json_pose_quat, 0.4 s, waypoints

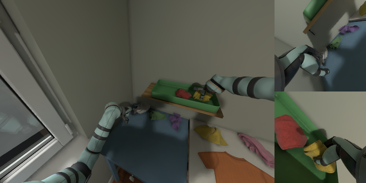R 709 -221 1101, 19 -3 -98, 97 -17 19, 20, tips 13 23 104, 18 56 105, 3 56 105. L 529 218 963, 17 -4 -98, -96 22 -17, 40, tips 13 -13 104, 18 -65 105, 4 -66 105. Base. Head 17 29. Camera 116 27 1457, 80 26 -53, 30 -96 -2
{"right": {"position": [0.709, -0.221, 1.101], "rotation": [0.074, 0.761, 0.642, 0.063], "gripper": 0.020, "thumb": [0.013, 0.023, 0.104], "index": [0.018, 0.056, 0.105], "middle": [0.003, 0.056, 0.105]}, "left": {"position": [0.529, 0.218, 0.963], "rotation": [0.053, -0.620, 0.780, -0.069], "gripper": 0.040, "thumb": [0.013, -0.013, 0.104], "index": [0.018, -0.065, 0.105], "middle": [0.004, -0.066, 0.105]}, "base": [0.000, 0.000, 0.000], "head": [0.300, 0.500]}

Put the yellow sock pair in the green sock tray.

{"right": {"position": [0.707, -0.220, 1.087], "rotation": [0.020, 0.764, 0.645, 0.018], "gripper": 0.019, "thumb": [0.013, 0.024, 0.104]}, "left": {"rotation": [0.052, -0.620, 0.780, -0.069], "index": [0.018, -0.064, 0.105]}}
